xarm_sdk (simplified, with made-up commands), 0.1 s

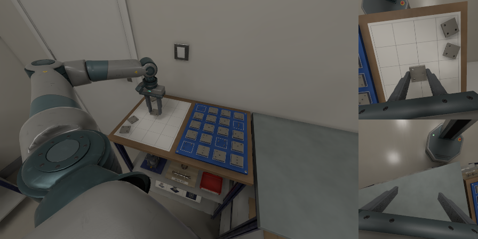R 519 -343 251, 0 0 -100, 0 100 0, 128. L 444 567 65, 1 1 -100, -44 90 0, 50. Base. Head 44 44. Camera 113 58 578, 51 49 -70, 69 -72 0
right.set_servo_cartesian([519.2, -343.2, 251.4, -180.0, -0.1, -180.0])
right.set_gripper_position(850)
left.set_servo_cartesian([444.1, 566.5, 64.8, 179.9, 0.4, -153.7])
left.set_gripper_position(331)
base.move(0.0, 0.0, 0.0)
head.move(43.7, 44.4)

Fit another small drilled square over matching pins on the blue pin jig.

right.set_servo_cartesian([519.1, -343.3, 251.4, -180.0, -0.1, -180.0])
left.set_servo_cartesian([463.4, 499.1, 65.5, 180.2, 0.1, -153.9])
left.set_gripper_position(264)
base.move(-0.1, 0.1, 0.0)
